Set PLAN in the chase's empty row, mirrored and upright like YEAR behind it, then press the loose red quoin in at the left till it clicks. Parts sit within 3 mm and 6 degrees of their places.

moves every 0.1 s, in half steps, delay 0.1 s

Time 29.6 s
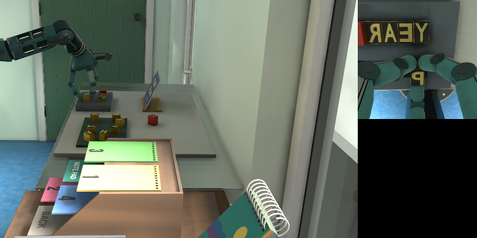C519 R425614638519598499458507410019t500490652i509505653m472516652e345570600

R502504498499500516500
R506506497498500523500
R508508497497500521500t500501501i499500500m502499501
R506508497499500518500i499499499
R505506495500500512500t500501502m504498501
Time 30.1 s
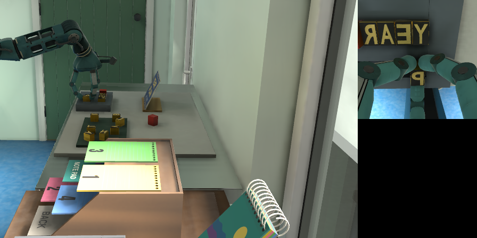C519 R426616638504600498457500410020t500489653i510505653m471517653e354569603

R503502493499500506500t500502501i498499498m507496500
Rt500503500m510494499
R500502498t500503498i497498499m512493497
hold
Rt500500496i499499500m503498496
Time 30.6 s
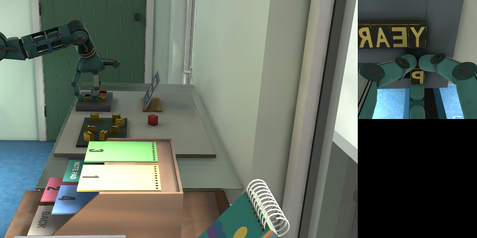C519 R426616637500600498457498410020t500490654i509505652m471517655e356568603

Rt500492499i502501500m494504499
Rt500487499i504502499m489506499
Rt500484502i505503499m486508501
Rt500496502i503502500m486508502
Rt500505502i500500501m491505503
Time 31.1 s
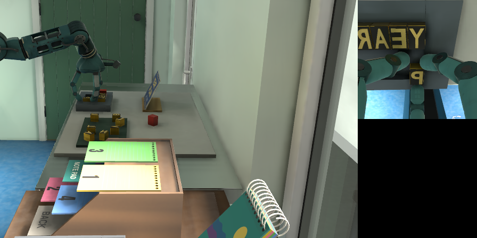C519 R426616637500600497457498410035t500478653i512507652m463521653e356568603

Rt500513501m500500504
Rt500517499i498499500m508495501
Rt500517498m510494499
Rm512493497
Rt500502498m515491495
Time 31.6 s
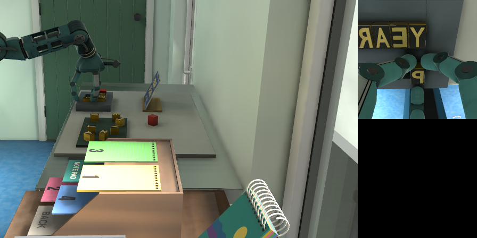C519 R426616637500600498457498410029t500492654i512507653m459523656e356568603

Rt500493497m517490495
Rt500485497
Rt500485496
R504500499t500483497i499499500
R506496499t500497502i497498500
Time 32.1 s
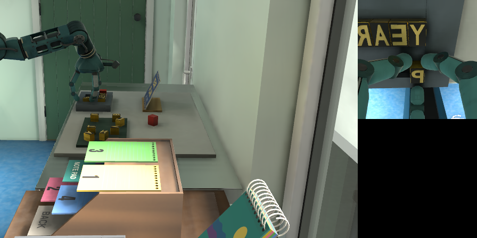C519 R425616637499600497457497410036t500479651i513507653m462522654e356568603

R506488499t500505504i495497499m514492497
R508482501t500510504i493496498
R504488501i493496496
Rt500504500i498499498
Ri503502500
